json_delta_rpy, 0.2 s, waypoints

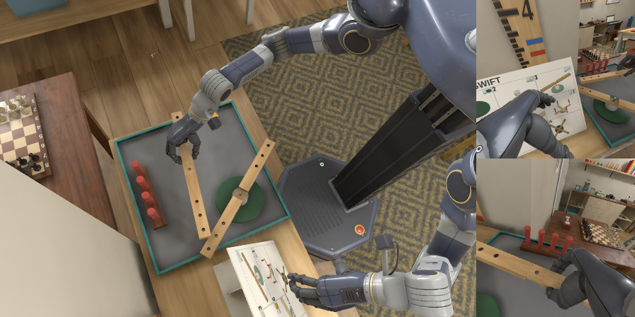R 586 -200 102, 7 39 -92, 99 -17 0, 26, tips 16 27 124, 24 67 125, 8 68 125, -10 43 56, -22 42 51. L 419 221 209, 0 -47 -88, -100 0 0, 96, tips 15 12 123, 21 -106 124, 4 -106 125, -13 -107 122, -28 -104 102. Base. Camera 634 192 985, -19 -34 -92, -91 40 4

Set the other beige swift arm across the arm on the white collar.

{"right": {"position": {"x": -24.6, "y": 9.6, "z": 15.8}, "rotation": {"roll": 0.3, "pitch": 0.4, "yaw": 8.0}, "grip": 0.11, "thumb": {"thumb_x": 6.0, "thumb_y": 39.0, "thumb_z": -19.0}, "index": {"index_x": -3.9, "index_y": -20.9, "index_z": -7.6}, "middle": {"middle_x": -2.6, "middle_y": -19.3, "middle_z": -8.3}, "ring": {"ring_x": -0.1, "ring_y": 0.2, "ring_z": -0.1}, "little": {"little_x": 0.4, "little_y": 0.0, "little_z": -0.1}}, "left": {"position": {"x": 0.4, "y": 0.6, "z": -0.2}, "rotation": {"roll": 0.1, "pitch": 0.0, "yaw": -0.1}}, "base": {"forward": -0.2, "left": -0.3, "turn_left": 0.0}}
